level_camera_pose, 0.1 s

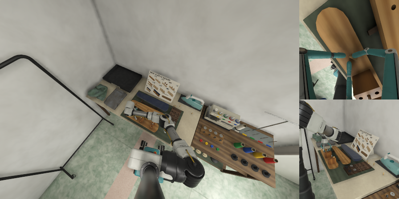R -191 1163 428, 0 100 0, 100 0 2, 22, tips 0 -18 168, 15 8 168, -15 9 167. Base. Camera 1992, 0 87 49, 100 0 0
R452791357500600500600500502022t500500500i500500500m500500500 B500500500

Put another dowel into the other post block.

R452794356500600499600500501022
